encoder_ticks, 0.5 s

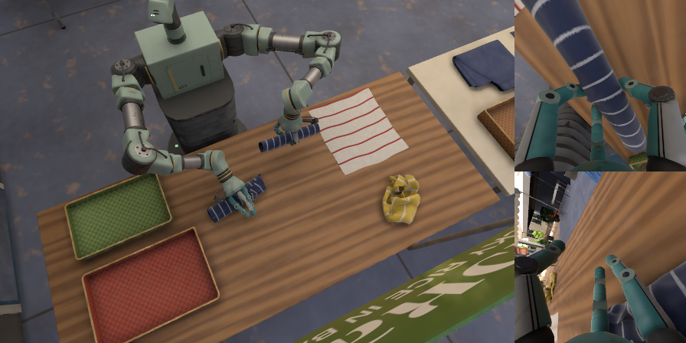R joints 97 12 -126 103 34 -76 -39, 649 8 64, 88 22 -42, -41 -10 -91, 49, tips 0 -64 147, 12 12 155, -15 8 155. L joints 105 55 -95 115 -118 112 24, 445 275 137, 3 0 -100, 100 0 3, 45, tips 0 39 148, 19 -18 145, -19 -18 144. Torso joints 255. Base. Camera 927 -88 1203, -34 16 -93, 41 91 1
3154,2185,609,3220,2432,1185,1599,49,0,-64,147,12,12,155,-15,8,155,3242,2674,962,3359,709,3318,2318,45,0,39,148,19,-18,145,-19,-18,144,255,0,0,2048

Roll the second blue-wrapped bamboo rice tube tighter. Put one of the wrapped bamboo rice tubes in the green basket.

3173,2214,648,3286,2474,1135,1580,50,0,-64,147,12,12,155,-15,8,155,3240,2674,962,3359,707,3316,2319,31,0,19,142,11,-7,140,-11,-6,140,257,0,0,2048
